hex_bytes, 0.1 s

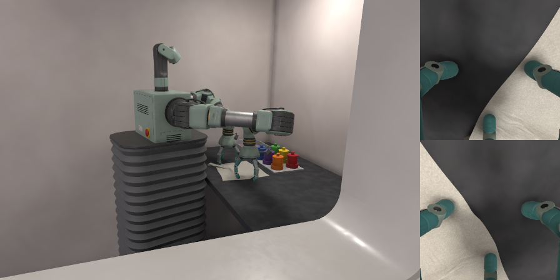R 191 498 1303, 3 99 -10, -62 -6 -78, 88, tips 0 -54 147, 43 25 146, -45 27 147. L 92 499 1553, -4 99 9, 99 6 -15, 88, tips 0 53 146, 43 -25 147, -46 -28 146. Base. Camera 1396, 0 24 97, 100 -1 0

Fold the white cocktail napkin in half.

7FD7FF7FA8008008007C880080F7FF8008008008008008007FB80480080080080080280080080080080080081680D7FF800800800
